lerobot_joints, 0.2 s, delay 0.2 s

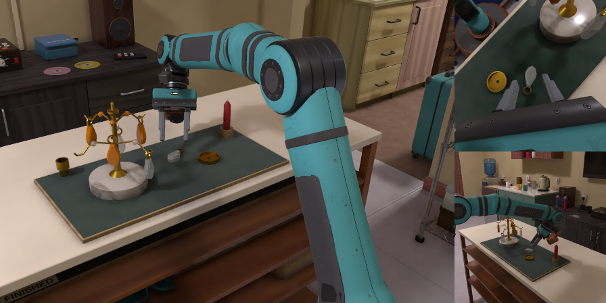R joints 22 26 80 16 106 26, 756 -216 63, -38 43 -82, 75 66 0, 49. Camera -57 567 615, 56 -69 -47, -77 -64 3
{"j1.pos": 21.8, "j2.pos": 25.5, "j3.pos": 80.3, "j4.pos": 15.6, "j5.pos": 105.6, "j6.pos": 26.4, "grip.pos": 44}

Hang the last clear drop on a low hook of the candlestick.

{"j1.pos": 21.5, "j2.pos": 25.1, "j3.pos": 82.2, "j4.pos": 15.5, "j5.pos": 104.1, "j6.pos": 26.2, "grip.pos": 44}
